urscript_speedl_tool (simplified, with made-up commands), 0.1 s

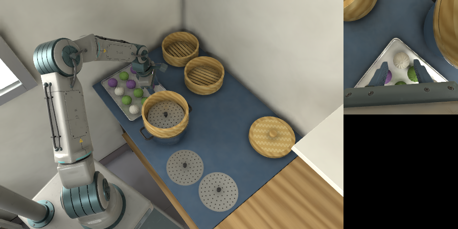R -127 973 711, 21 98 -3, -14 0 -99, 54. Camera 1042, -5 86 51, 100 5 0

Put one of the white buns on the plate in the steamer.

speedl(in_tool([-0.020, -0.003, 0.090, 0.00, 0.00, 0.00]), a=5)
rq_move(129)
